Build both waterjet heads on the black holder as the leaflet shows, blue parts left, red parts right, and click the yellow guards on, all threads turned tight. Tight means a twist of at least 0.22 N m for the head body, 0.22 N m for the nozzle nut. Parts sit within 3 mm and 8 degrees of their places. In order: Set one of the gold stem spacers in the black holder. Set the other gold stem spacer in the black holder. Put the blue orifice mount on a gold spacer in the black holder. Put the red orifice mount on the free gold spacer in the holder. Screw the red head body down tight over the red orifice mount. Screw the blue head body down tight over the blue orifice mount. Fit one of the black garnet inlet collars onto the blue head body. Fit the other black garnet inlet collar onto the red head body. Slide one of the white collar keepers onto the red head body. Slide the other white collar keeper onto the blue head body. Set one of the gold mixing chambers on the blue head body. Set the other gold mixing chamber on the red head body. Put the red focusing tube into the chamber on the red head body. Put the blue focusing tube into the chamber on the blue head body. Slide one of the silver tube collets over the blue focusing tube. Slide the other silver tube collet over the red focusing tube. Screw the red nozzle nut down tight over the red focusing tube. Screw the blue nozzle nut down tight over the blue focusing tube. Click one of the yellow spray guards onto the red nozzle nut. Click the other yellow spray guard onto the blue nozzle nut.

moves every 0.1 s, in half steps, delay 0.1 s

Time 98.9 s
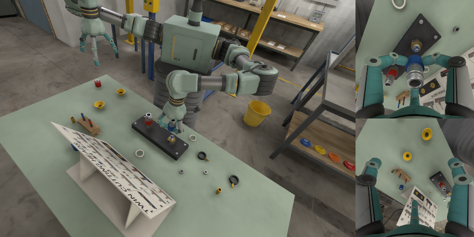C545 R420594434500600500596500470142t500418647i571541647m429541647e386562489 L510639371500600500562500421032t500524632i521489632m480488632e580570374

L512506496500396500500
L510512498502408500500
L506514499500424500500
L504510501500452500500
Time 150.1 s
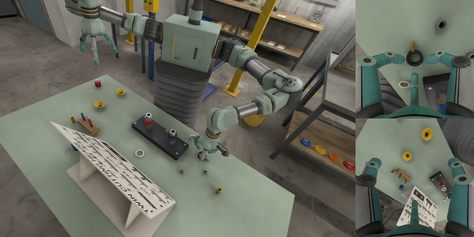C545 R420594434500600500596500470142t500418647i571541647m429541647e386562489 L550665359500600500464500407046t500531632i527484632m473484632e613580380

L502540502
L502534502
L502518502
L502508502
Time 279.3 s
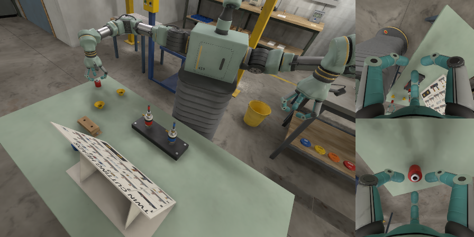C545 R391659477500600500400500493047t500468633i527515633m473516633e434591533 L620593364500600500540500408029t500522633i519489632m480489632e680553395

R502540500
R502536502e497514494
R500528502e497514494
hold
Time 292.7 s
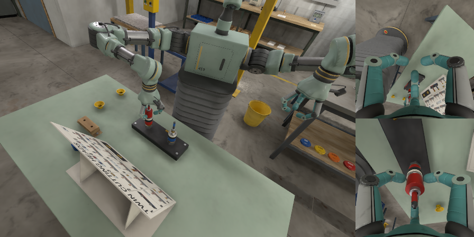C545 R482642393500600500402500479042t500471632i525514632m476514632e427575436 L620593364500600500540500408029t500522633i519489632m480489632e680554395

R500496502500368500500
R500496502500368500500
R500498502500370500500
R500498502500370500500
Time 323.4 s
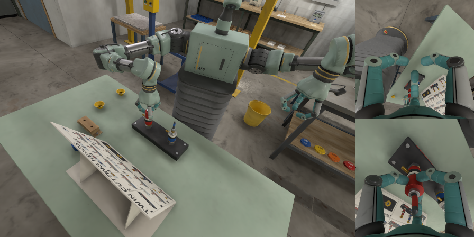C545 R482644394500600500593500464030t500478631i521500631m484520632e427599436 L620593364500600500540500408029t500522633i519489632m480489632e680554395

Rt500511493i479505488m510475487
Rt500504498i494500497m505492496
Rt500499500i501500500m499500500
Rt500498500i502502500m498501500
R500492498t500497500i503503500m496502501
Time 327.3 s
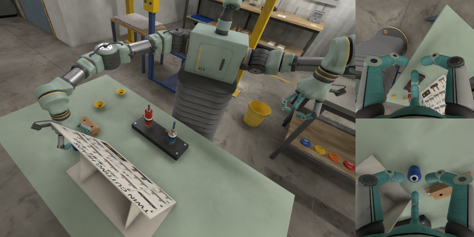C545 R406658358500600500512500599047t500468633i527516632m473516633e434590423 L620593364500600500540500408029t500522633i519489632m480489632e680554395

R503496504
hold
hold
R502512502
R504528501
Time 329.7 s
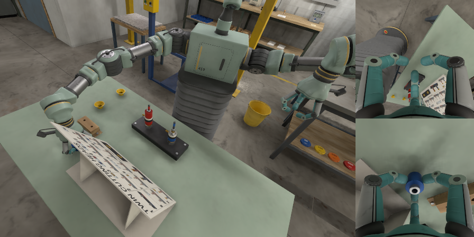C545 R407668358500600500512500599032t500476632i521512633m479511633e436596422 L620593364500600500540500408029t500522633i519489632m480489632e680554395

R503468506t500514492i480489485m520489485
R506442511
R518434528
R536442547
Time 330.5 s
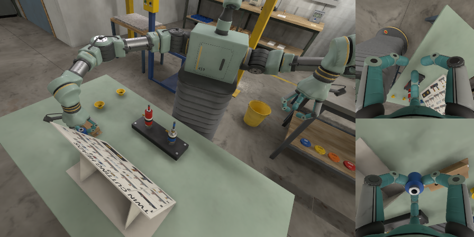C545 R414655369499600500512501599030t500477631i520511631m480511631e425588439 L620593364500600500540500408029t500522633i519489632m480489632e680554395

R597470554
R597468497
R591470446
R583472408
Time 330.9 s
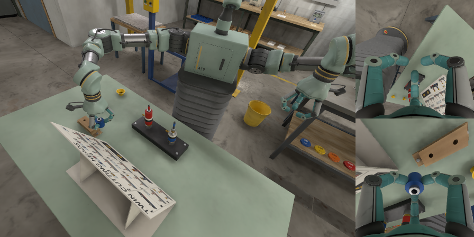C545 R428651380499600499512501599030t500477631i520512631m480511632e420586449 L620593364500600500540500408029t500522633i519489632m480489632e680554395

R572476400
R561478410
R546482432
R526488462
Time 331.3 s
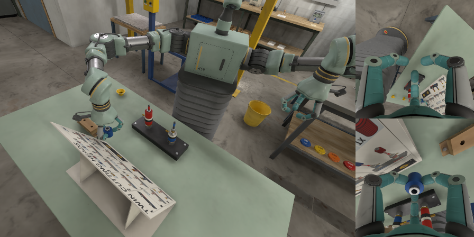C545 R444646362500600500512500599030t500477631i520512631m480511631e429584431 L620593364500600501540501408029t500522633i519489632m480489632e680554395

hold
hold
hold
hold
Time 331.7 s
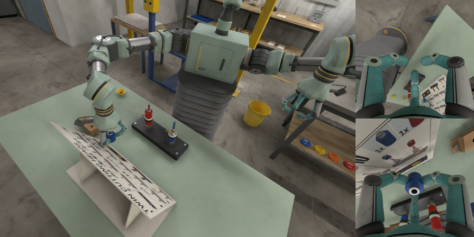C545 R447645357500600500512500599030t500477631i520512631m480511631e432583426 L620593364500600500540500408029t500522633i519489632m480489632e680554395

hold
hold
R498498502i481488486m520488486
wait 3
B500501498
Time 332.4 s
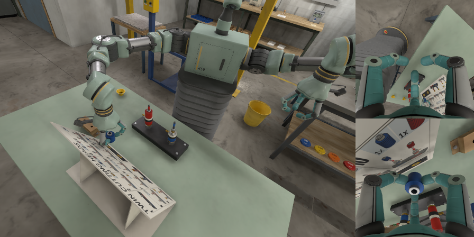C545 R447645357500600500511500599030t500477632i520511631m481511632e432584426 L620593364500600500540500408029t500522633i519489632m480489632e680554395

B498506488
B495515472
B492525455
B491532442
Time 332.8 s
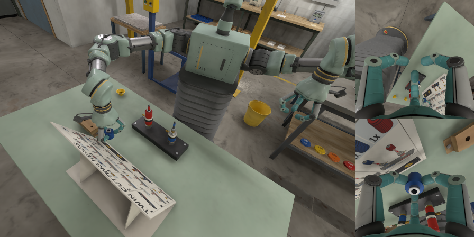C545 R444646363500600500517500599030t500477632i520511631m481511632e433584431 L617593361500600500535500406029t500522633i519489632m480489632e680554391

R509492502 B490536435
B490537432
B490535435
B492530443
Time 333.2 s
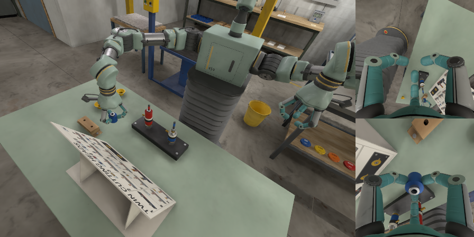C545 R443645384499600500533500594030t500477632i520511631m481511632e443584454 L613593353500600500519500402029t500522633i519489632m480489632e678554370

B493523457
B496514473
hold
hold
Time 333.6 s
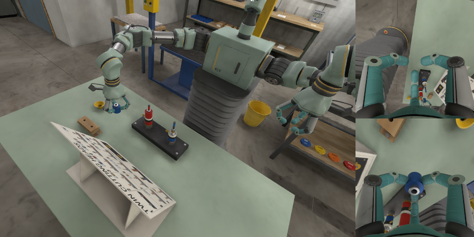C545 R443645400499600500546500589030t500477632i520511631m481511632e452584470 L607593346500600501505501400029t500522633i519489632m480489632e674553355

hold
hold
hold
R522482494500474500500
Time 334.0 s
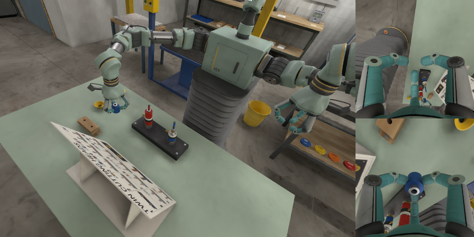C545 R441645400500600500546500589030t500477632i520511631m481511632e452584470 L606593346500600500505500400029t500522633i519489632m480489632e674554355

R539470487500446500500
R556458478500418500500
R564452476500402500500
R569446473500394500500
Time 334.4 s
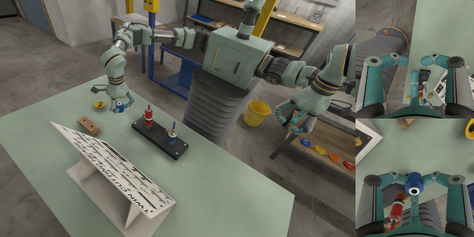C545 R449640397500600500512500599030t500477632i520511631m481511632e453580468 L607593346500600500505500400029t500522633i519489632m480489632e674554355

R572444473500392500500
R572446473502392499500
R574446472502392499500
R574450472502392499500
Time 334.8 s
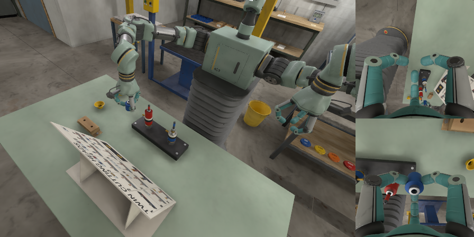C545 R460632392499600500454500589030t500477632i520511631m481511632e455572463 L607593346500600500505500400029t500522633i519489632m480489632e674554355

R574452472499392498500
R574456472499392498500
R576460471499392498500i481488486m519487485
R577466470500392500500
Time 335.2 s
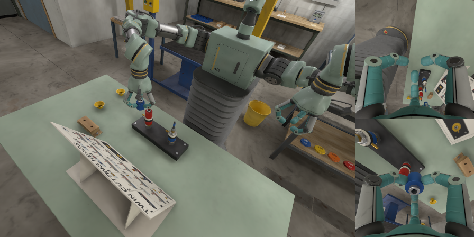C545 R475623386500600500405500532030t500477632i520511631m481511632e460564456 L607593346500600500505500400029t500522633i519489632m480489632e674554355

R579472469500392500500
R581478469500392500500
R584482469500392500500
R584486469500392500500e540490445
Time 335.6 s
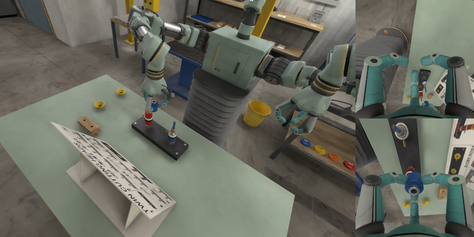C545 R490618380499600500406500465030t500477632i520511631m480510632e466558448 L607593346500600500505500400029t500522633i519489632m480489632e674554355

R585486468499392498500
R584490467499392498500
R581494469499396498500
R562514477500412500500
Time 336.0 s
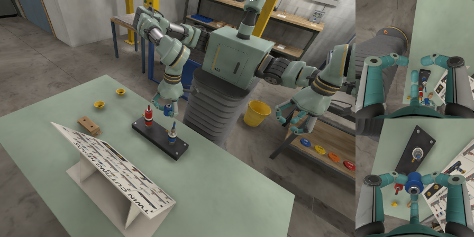C545 R505616373500600500449500414030t500477632i520511631m480510632e473555438 L607593346500600500505500400029t500522633i519489632m480489632e674554355

R541534486500432500500
R519534496500460500500
hold
hold
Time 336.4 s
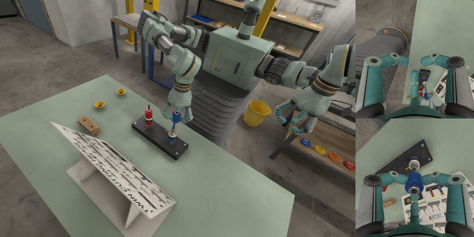C545 R512622370500600500485500401030t500477632i520511631m480510632e478557432 L607593346500600500505500400029t500522633i519489632m480489632e674553354

hold
hold
hold
hold
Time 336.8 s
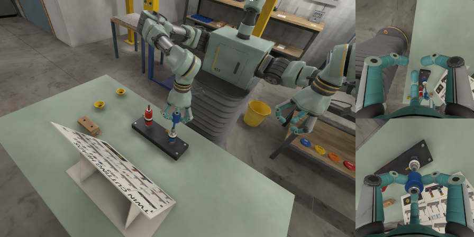C545 R512622370500600500486500401030t500477632i520511631m480510632e478557432 L607593346500600500505500400029t500522633i519489632m480489632e674553354

hold
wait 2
R496510505i482487486
R491524505
R491542505
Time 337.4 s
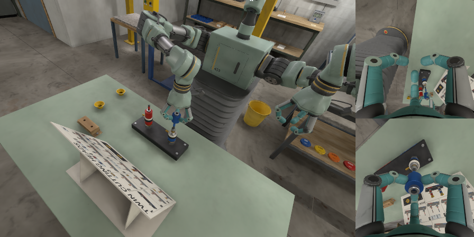C545 R512623370500600500486500401030t500476632i520511631m481510632e478557432 L607593346500600500505500400029t500522633i519489632m480489632e674553354

R495550503
R499544503
R502530503
R502518503
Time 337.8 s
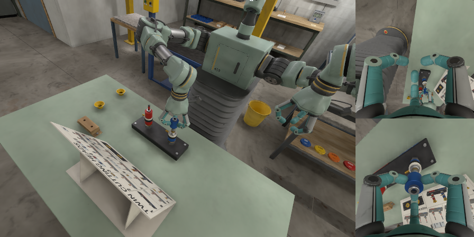C545 R511631370500600500486500401030t500476632i520511631m481510632e477563432 L607593346500600500505500400029t500522633i519489632m480489632e674554354

R500514504
hold
hold
R499498503
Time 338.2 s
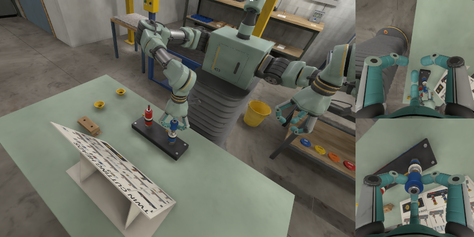C545 R511634371500600500486500401030t500476632i520511631m481510632e476565431 L607593346500600500505500400029t500522633i519489632m480489632e674554354

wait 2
R499514503
R500532504
R500540504
R500534504
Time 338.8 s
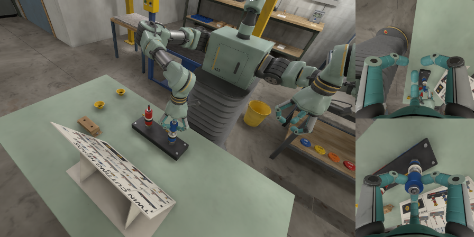C545 R511636370500600500486500401030t500476632i520511631m481510632e476566431 L607593346500600500505500400029t500522633i519489632m480489632e674553355

R501518502
hold
hold
hold
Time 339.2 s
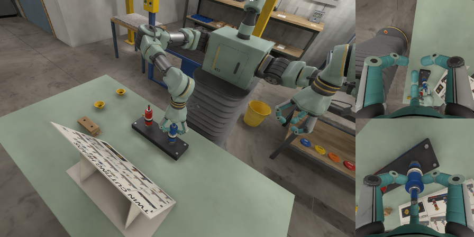C545 R511641370500600500486500401030t500476631i521511632m481510632e476569430 L607593346500600500505500400029t500522633i519489632m480489632e674553354

Rm518487486
R500502504500506500500
R498502505500544500500
R498502505500586500500e496522500
R500502504499616498500
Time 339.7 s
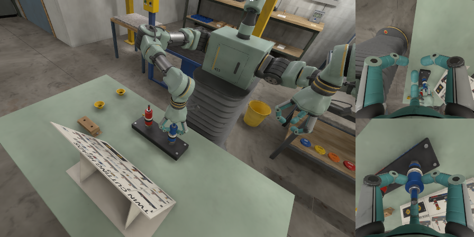C545 R511641370499600500478500402030t500476631i521511632m481510632e476569430 L607593346500600500505500400029t500522633i519489632m480489632e674553354

R500502504497626499500
R500502504498630501500
R500502504500630500500
R499502503500630500500e498534497
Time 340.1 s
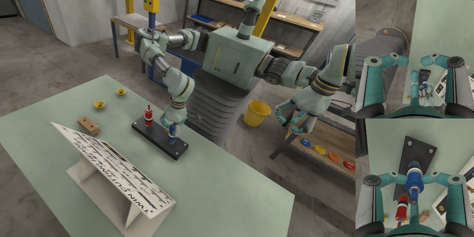C545 R511641371500600500424500435030t500476631i521511632m481510632e475573430 L607593346500600500505500400029t500522633i519489632m480489632e674554354

R499502503500630500500
R499502503498630501500
R499502503498630501500
R499502503498628501500
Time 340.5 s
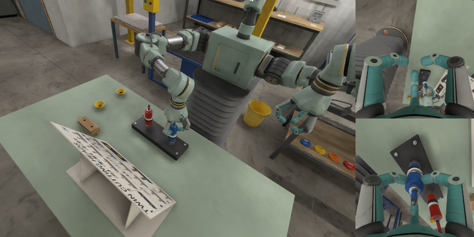C545 R511641371500600501402500519030t500476631i521511632m481510632e474578430 L607593346500600500505500400029t500522633i519489632m480489632e674553354

R498502501498628501500
R498502501500630500500
R498502501500630500500e503536496 Le496500497
R498502501500630500500
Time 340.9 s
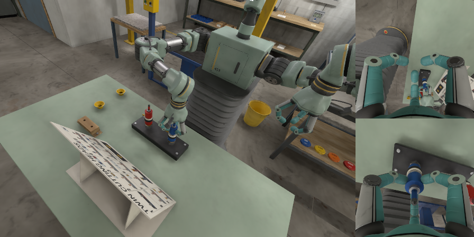C545 R511641371500600500445500584030t500476631i521511632m481510632e474582431 L607593346500600500505500400029t500522633i519489632m480489632e674553354

R498502501501630502500
R497502502501630502500
R497502502501630502500e507540496
R497502502500630500500
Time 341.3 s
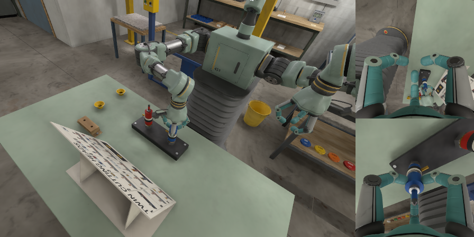C545 R512641371500600500512500599030t500476631i520511632m481510632e474588430 L607593346500600500505500400029t500522633i519489632m480489632e674554354

R497502502500630500500
R497502502500630500500
R497502502501628502500e505514497
R495502503500630500500e504506495
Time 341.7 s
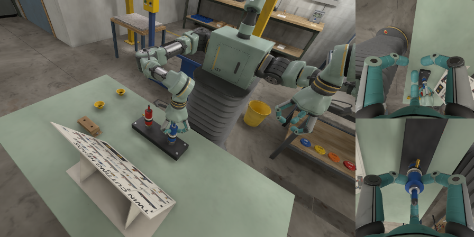C545 R512641371500600500585500552030t500476631i521511632m481510632e475594430 L607593346500600500505500400029t500522633i519489632m480489632e674553354

R495502503500630500500e503500496
R496502505500630500500e500500500
R496502505502630499500e502502499
R496502505502630499500e502502499
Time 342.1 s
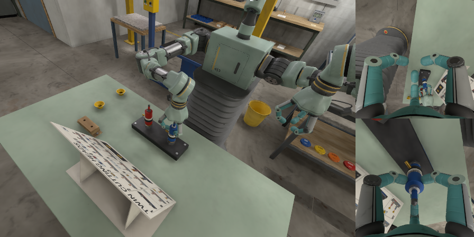C545 R512641370499600499597500475030t500476631i521511631m481510632e475594430 L607593346500600500505500400029t500522633i519489632m480489632e674554354

R496502505499622498500
R496502505500586500500
hold
hold
